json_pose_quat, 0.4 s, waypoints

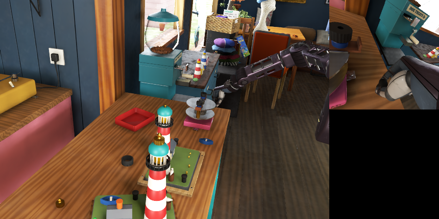R 580 -398 48, 12 21 -97, 88 -48 0, 2, tips 12 28 104, 13 49 106, 6 37 56, -8 34 51, -18 33 46. Base. Camera 129 882 652, 45 -78 -44, -85 -52 5
{"arm": {"position": [0.580, -0.398, 0.048], "rotation": [0.060, -0.853, -0.508, -0.105], "gripper": 0.002, "thumb": [0.012, 0.028, 0.104], "index": [0.013, 0.049, 0.106], "middle": [0.006, 0.037, 0.056], "ring": [-0.008, 0.034, 0.051], "little": [-0.018, 0.033, 0.046]}, "base": [0.000, 0.000, 0.000]}

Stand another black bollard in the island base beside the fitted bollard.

{"arm": {"position": [0.509, -0.323, 0.059], "rotation": [0.064, -0.826, -0.550, -0.102], "gripper": 0.000, "thumb": [0.015, 0.042, 0.100], "index": [0.016, 0.034, 0.100], "middle": [0.006, 0.037, 0.053], "ring": [-0.008, 0.034, 0.048], "little": [-0.017, 0.033, 0.045]}}
